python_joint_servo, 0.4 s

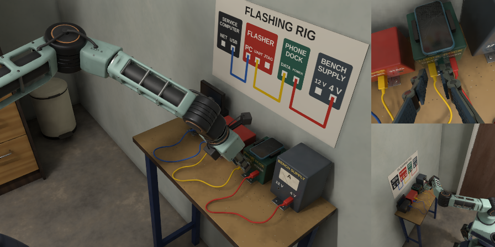R joints -32 82 -70 89 -65 -59 -77, 724 -63 57, 53 8 -84, 15 -99 -1, 26. Torso joints 390. Camera 244 -634 745, 37 71 -60, 88 -47 0
arm.servo_j([-0.556, 1.431, -1.229, 1.547, -1.135, -1.035, -1.343])
arm.gripper.move(0.026)
torso.move(0.390)

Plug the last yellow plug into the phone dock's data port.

arm.servo_j([-0.680, 1.298, -1.334, 1.797, -1.175, -1.131, -1.416])
